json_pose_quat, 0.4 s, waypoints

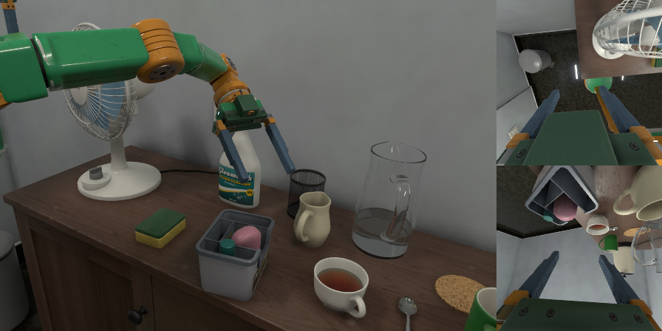R 375 -407 1002, -42 -70 -57, 86 -51 0, 80. L 347 253 1134, 0 0 -100, 0 -100 0, 80. Camera -152 -668 1274, 80 45 -41, 50 -86 4
{"right": {"position": [0.375, -0.407, 1.002], "rotation": [0.227, 0.770, 0.438, -0.404], "gripper": 0.080}, "left": {"position": [0.347, 0.253, 1.134], "rotation": [0.000, 1.000, 0.001, -0.001], "gripper": 0.080}}

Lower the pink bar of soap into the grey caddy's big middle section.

{"done": true}
